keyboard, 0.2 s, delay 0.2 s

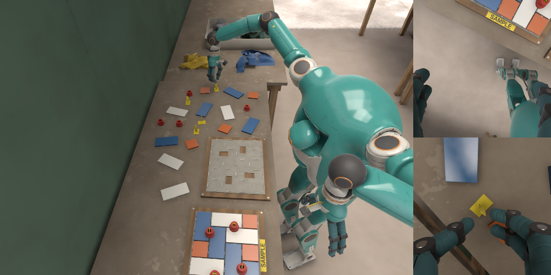R 5 920 1352, 1 100 -9, -60 -7 -80, 20, tips 0 -19 146, 12 18 146, -12 18 146. L 265 710 347, 0 100 0, -29 0 96, 126, tips 0 75 145, 12 -74 147, -12 -74 147. Base. Camera 995, -4 72 69, 100 5 0

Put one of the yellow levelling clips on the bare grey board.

R> a2 f13 s2 x6 thumb 0 4 -1 index 0 -2 0 middle 0 -2 0
